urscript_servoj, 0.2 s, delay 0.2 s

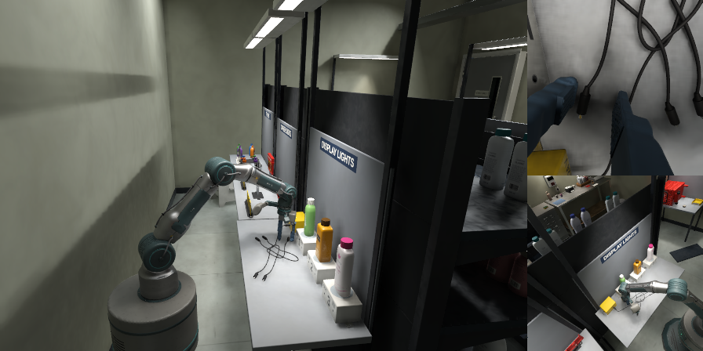R joints 18 38 81 3 64 -50, 618 -179 19, -4 7 -100, -50 86 8, 46. Torso joints 55. Base. Camera -543 -1043 776, 73 62 -29, 65 -76 2
servoj([0.3173, 0.6586, 1.4220, 0.0609, 1.1202, -0.8736])
rq_move(125)
set_torso([0.055])
set_base([0.000, 0.000, 0.0000])

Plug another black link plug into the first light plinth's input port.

servoj([0.3117, 0.6548, 1.4532, 0.1153, 1.1480, -0.8946])
rq_move(176)
set_base([0.000, 0.000, 0.0001])
